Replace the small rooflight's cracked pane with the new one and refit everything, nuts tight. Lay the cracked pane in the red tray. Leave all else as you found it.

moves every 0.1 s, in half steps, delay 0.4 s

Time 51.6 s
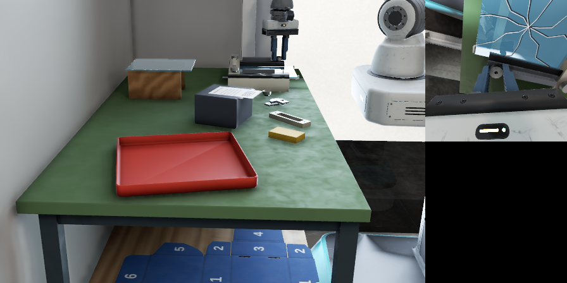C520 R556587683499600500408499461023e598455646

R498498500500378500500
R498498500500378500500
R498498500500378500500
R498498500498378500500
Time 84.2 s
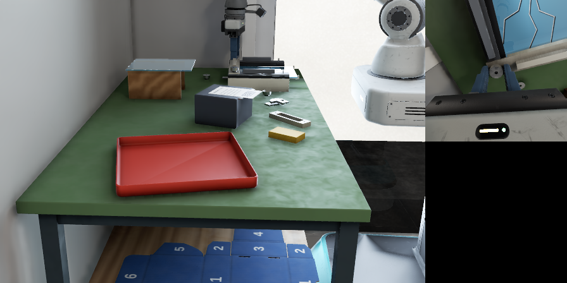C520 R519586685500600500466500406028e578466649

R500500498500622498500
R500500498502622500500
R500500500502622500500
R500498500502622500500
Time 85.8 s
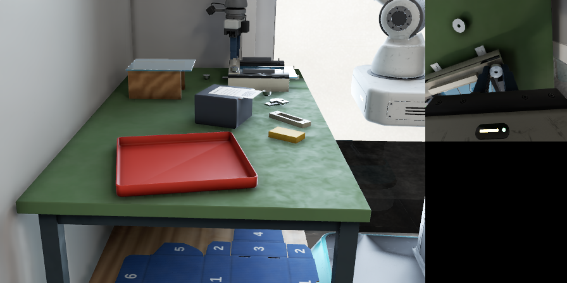C520 R519586685500600500529500596022e578466649

R500500500500380500500
R500500500498380500500
R500500500498378500500
R500500500498378500500
R500500500498378500500
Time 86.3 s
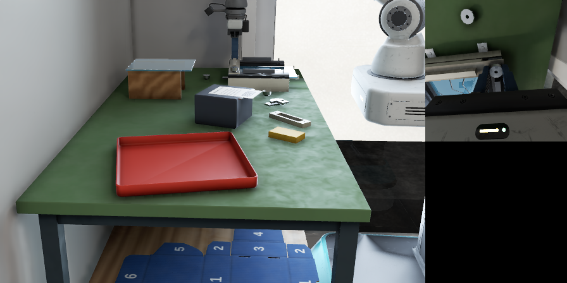C520 R519586685500600500495500600022e578466648

R500500500498378500500
R500500498498378500500
R500500498498378498500
R500500498498378498500
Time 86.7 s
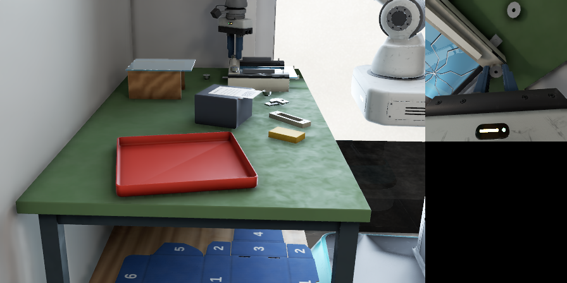C520 R519586685500600501420499559022e578466648

R500500498498378498500
R500500498498378498500
R500500498498378498500
R502500500498380498500
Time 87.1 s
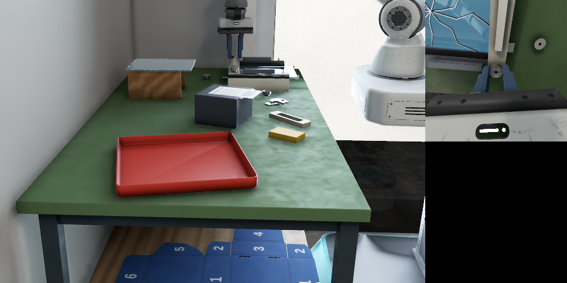C520 R519586685499600501403500475022e578466648

R502500500500380498500
R502500500500378498500
R502500500500378498500
R502500500500378498500
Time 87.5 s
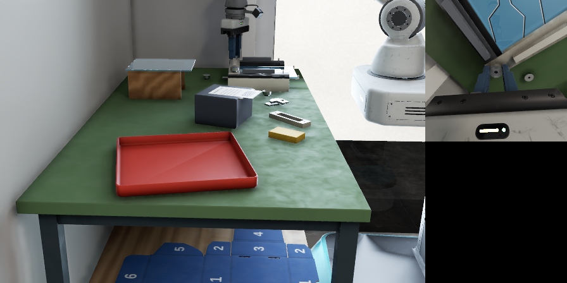C520 R519586685499600500458500409022e578466648

R502500500500378500500
R502500500500378500500
R502500500500378500500
R500500500500378500500
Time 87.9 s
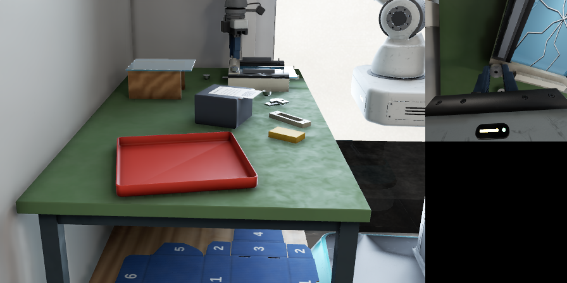C520 R519586685499600500533500406022e578466648

R500500500498378500500
R500500500498378500500
R500500500500386500510
R500500500500428500506
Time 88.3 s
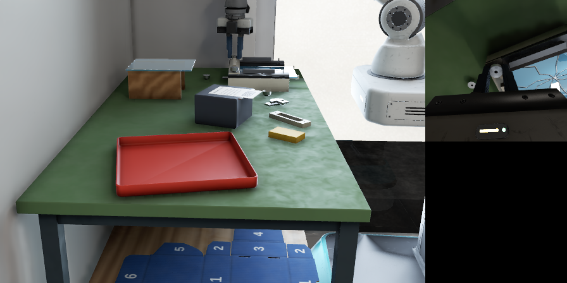C520 R519586685500600500594500466022e578466648

R500500500500472498500
hold
hold
hold
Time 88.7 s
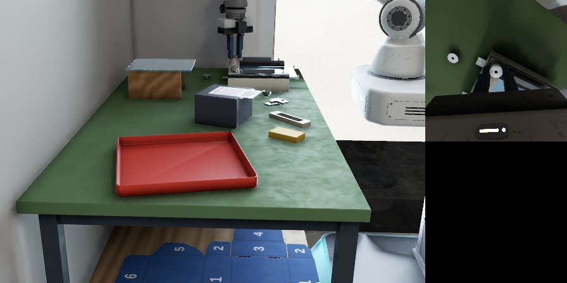C520 R519586685499600500581500559023e578466648

R500500500500508500500
R500500500500550500500
R500500500500594500500
R500500500500616500500
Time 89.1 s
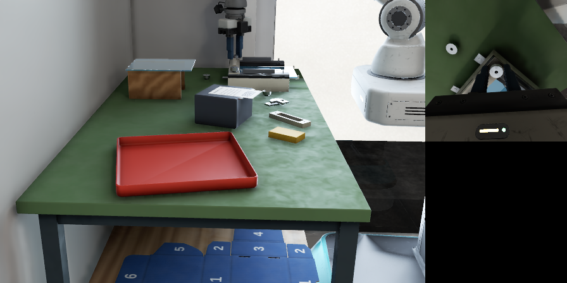C520 R519586685500600501573499569028e578466648

R500500500500622500500
R500498500502622500500
R502498500502622500500
R502500500502622500500
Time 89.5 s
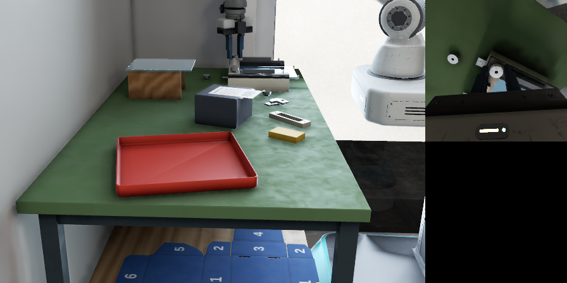C520 R519586685500600500592500540028e578466648

R500500500500622500500
R500500500500622500500
R500500500500622500500
R500500500500622500500
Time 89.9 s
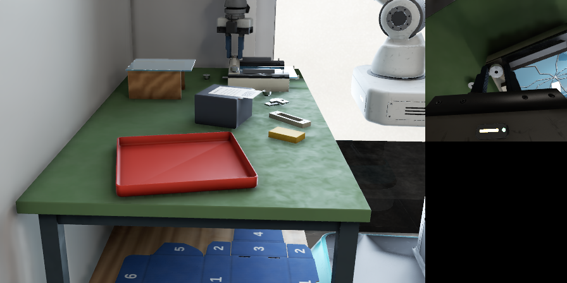C520 R519586685500600500589500455028e578466648

R500500500500622500500
R500498500500622500500
R500498500500622500500
R500500500500620498500
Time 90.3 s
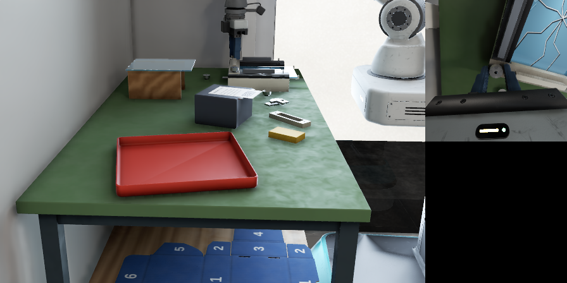C520 R519586685500600500521500402028e578466648

R500500500500620498500
R500500500502622500500
R500500500502622500500
R502500500500622500500
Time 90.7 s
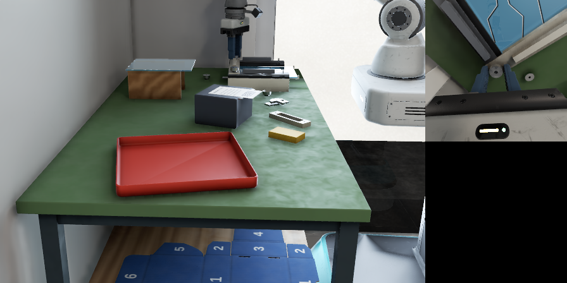C520 R519586685500600500437500422028e578466648

R500500500500622500500
R500498500502622500500
R500498498502622500500
R500500500500622500500
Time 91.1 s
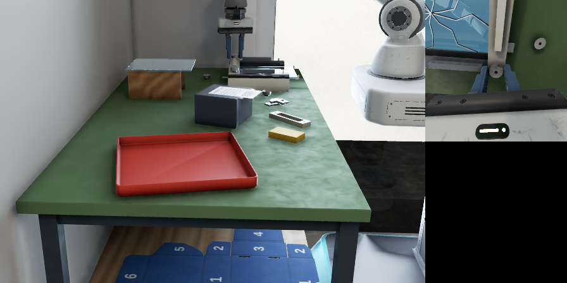C520 R519586685500600500401500488028e578466648

R500500500500622500500
R500500500500622500500
R500500500502614500489
R500500500502572500500
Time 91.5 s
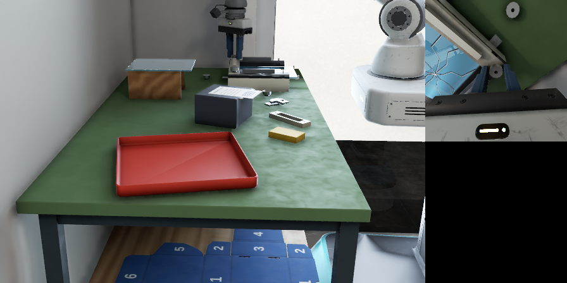C520 R519586685500600500436500577028e578466648

R500500500500528500500
hold
hold
R500498500500498500493
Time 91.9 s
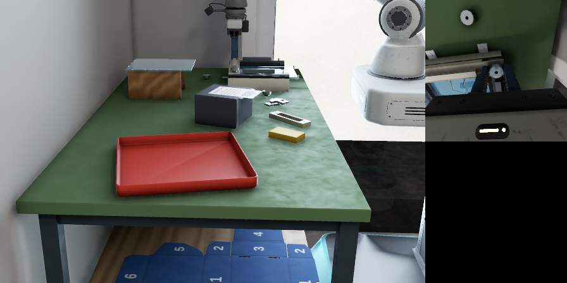C520 R519586685500600500508500600028e578466649

R500498500500498500504
hold
hold
hold
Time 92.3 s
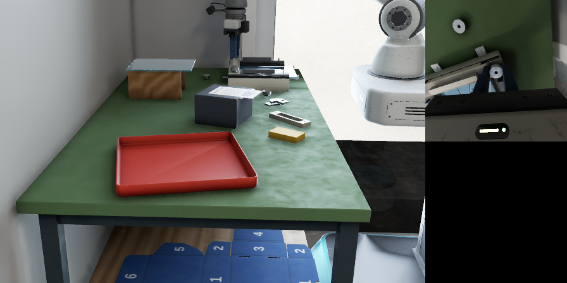C520 R519586685500600500529500596023e578466649

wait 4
R502498500
hold
hold
R502496500500452500500
R502496500500402500500
R502496500498380500500
R502496500498378500500
R502496500498376500500
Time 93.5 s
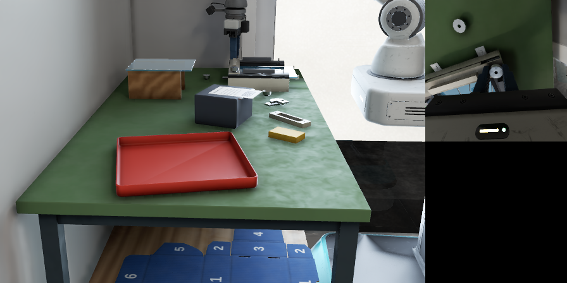C520 R519586685500600500526500597023e578466648

R502496500498376500500
R502496500498378500500
R502496500498378500500
R502496500498378498500
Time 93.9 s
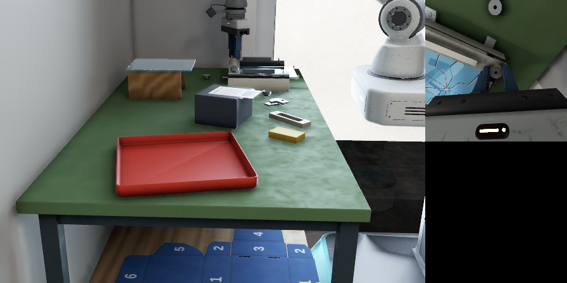C520 R519586685500600501444499583023e578466648

R502496500498378498500
R502496500498378498500
R502496500498378498500
R502496500498378498500
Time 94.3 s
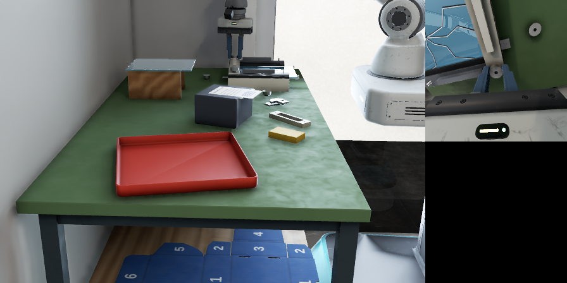C520 R519586685499600501400499508023e578466648

R500496500500378498500
R500496500500378500500
R500496500500378500500
R500496500500378500500
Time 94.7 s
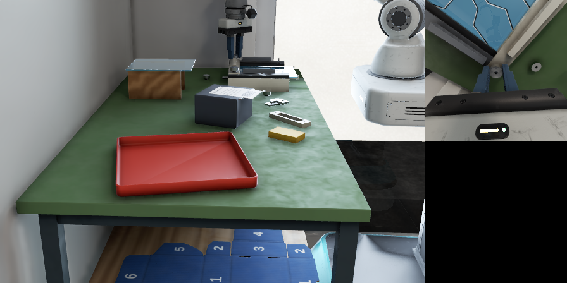C520 R519586685499600500431500428023e578466648

R500496500500378500500
R500496500500378500500
R500496500498378500500
R500496500498378500500
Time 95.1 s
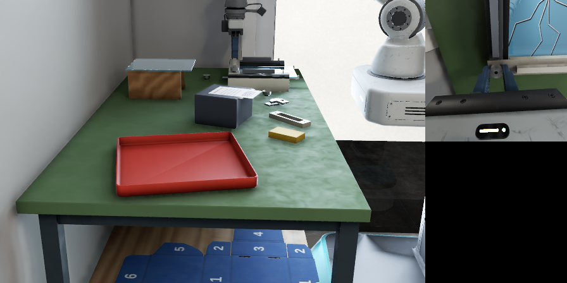C520 R519586685500600500512500401023e578466648

R500496500498380500500
R500496500498380500500
R500496500498378500500
R502496500498378500500
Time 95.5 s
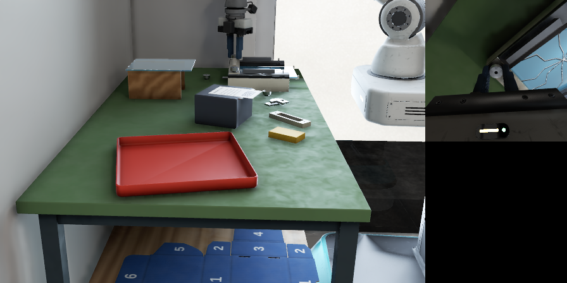C520 R519586685500600500578500438023e578466648

R502496500498386500510
R502496500500428498505
R502498500500472498500
hold
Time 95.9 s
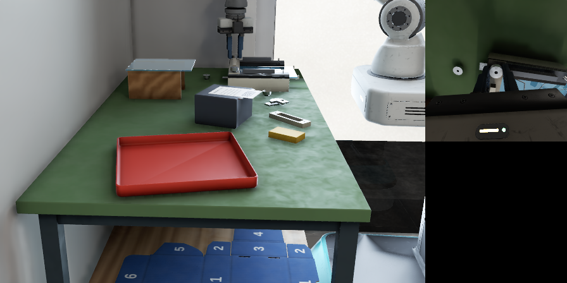C520 R519586685499600500595500531023e578466648

R500500498498508500500
R500500498500550500500
R502500500500594500500
R500500500500616500500
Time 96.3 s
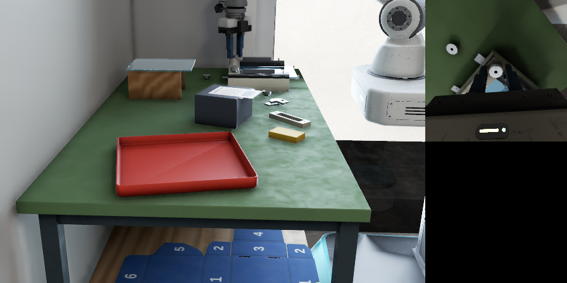C520 R519586685500600501573500569029e578466648

R500500500500622500500
R500500498502622500500
R500500500502622498500
R500498500500622498500
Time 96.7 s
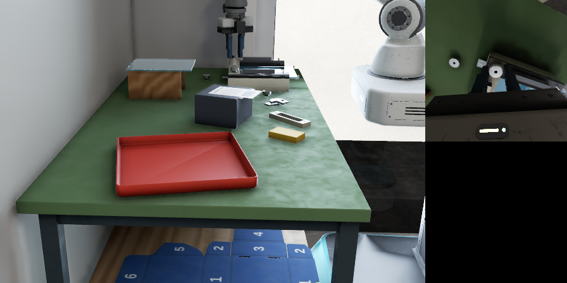C520 R519586685500600500595500530028e578466648

R500500500500622500500
R502500500502622500500
R502500500500622500500
R500498500500622500500
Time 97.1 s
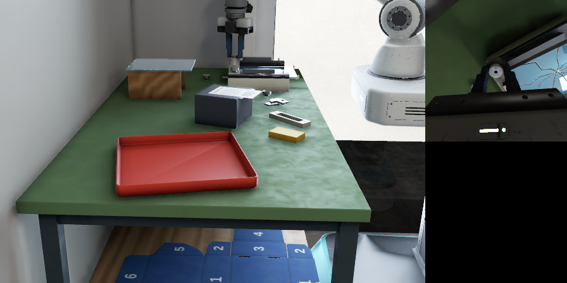C520 R519586685500600501589500455028e578466648

R500498500500622500500
R500500500502620500500
R500500500500622500500
R500500500500622500500
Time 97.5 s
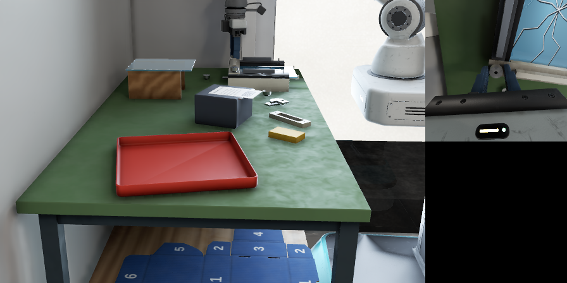C520 R519586685500600500521500402028e578466648

R500500500500622500500
R500500498500622500500
R500500500500622500500
R500498500502622500500
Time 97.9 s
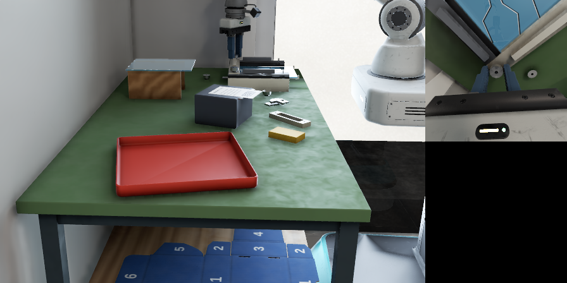C520 R519586685500600500429500429028e578466648

R500498500502622498500
R500498500500620500500
R500500500500620500500
R502500500500622500500
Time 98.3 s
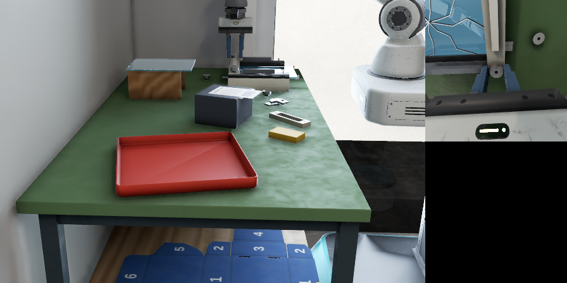C520 R519586685500600500401500510028e578466648

R500500500502622500500
R500500500502622500500
R500500500500614500489
R500500500500572500500
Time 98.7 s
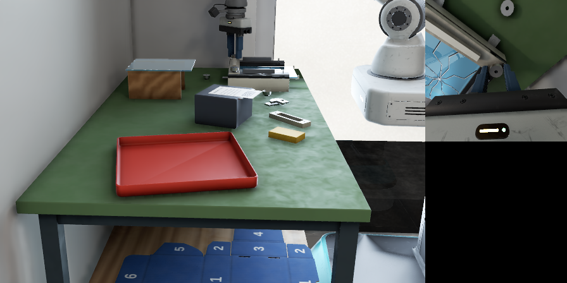C520 R519586685500600500445500583028e578466648

R500500500500528500500
hold
hold
hold
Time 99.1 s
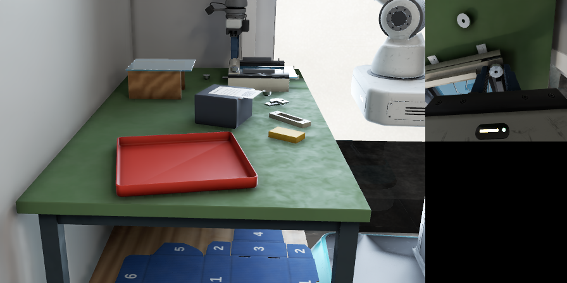C520 R519586685500600500524500597028e578466648

R500498500500500500493
R500498500500492500500
R500498500500450500500
R500498500500406500500
R500498500500384500500
R500498500500378500500
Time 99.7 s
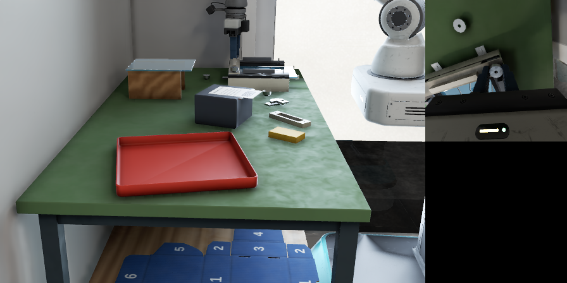C520 R519586685500600500529500596024e578466648

R500498500498378500500
R500498500498378500500
R500498500498378500500
R500498500498378500500
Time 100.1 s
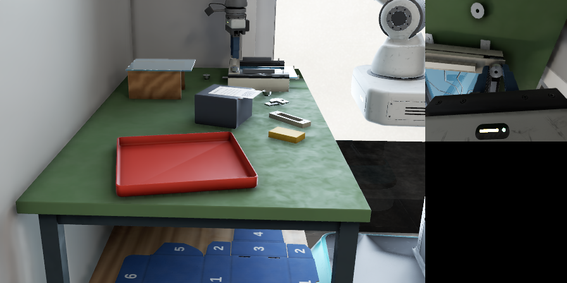C520 R519586685500600500484500599024e578466648

R500498500498378500500
R500498500498378500500
R502498500498378500500
R502498500498380498500
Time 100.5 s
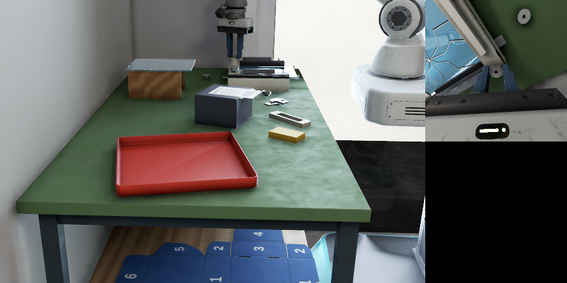C520 R519586685500600501408500540024e578466648

R502498500498380498500
R502498500498378498500
R502498500498378498500
R502498500498378500500
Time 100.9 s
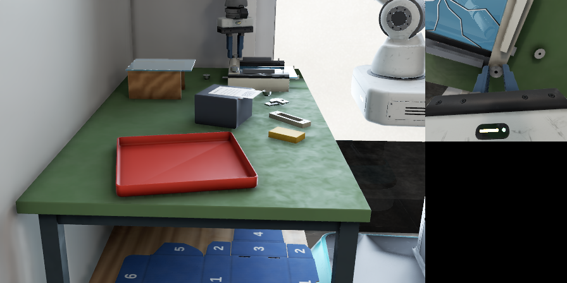C520 R519586685499600501411500454024e578466648

R502498500500378500500
R502498500500378500500
R502498500498378500500
R502498500498378498500
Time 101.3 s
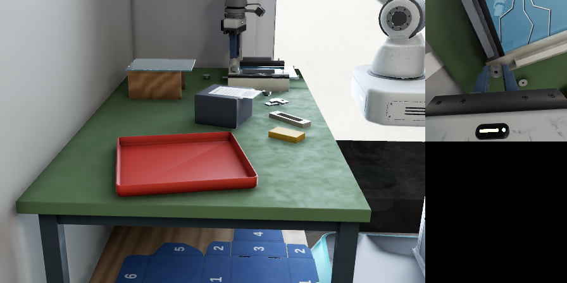C520 R519586685500600500479500402024e578466648

R502498500498378500500
R502498500498378500500
R502498500500378498500
R502498500500378498500
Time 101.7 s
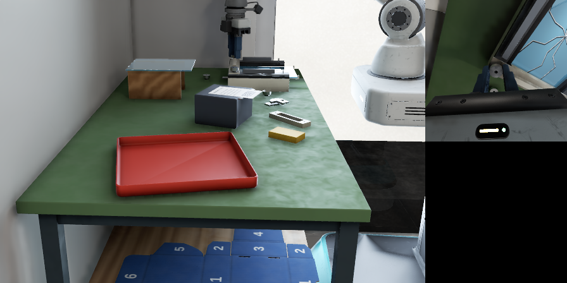C520 R519586685499600500562501422024e578466648

R502498500498378498500
R502498500500386498510
R502498500500428498504
R500500500500472498500
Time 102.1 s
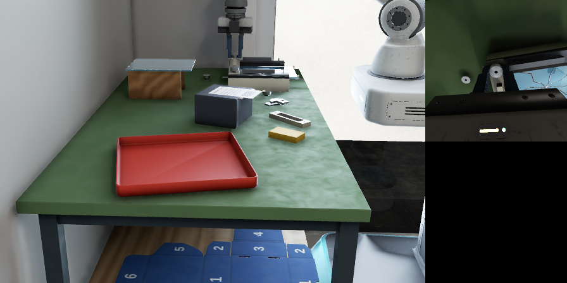C520 R519586685499600500599501488024e578466648

hold
R500500500500508500500
R502498500500550500500
R502498500500594500500
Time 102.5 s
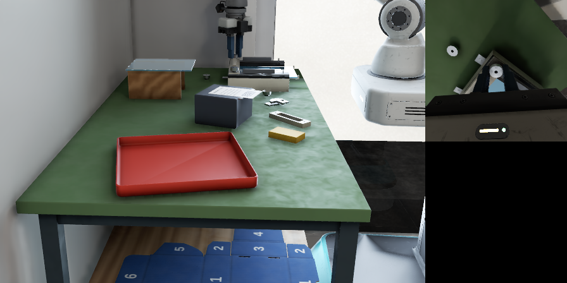C520 R519586685499600500574500567024e578466648

R500500500500616500500
R500500500500622500500
R500500500500622500500
R500500500500622498500
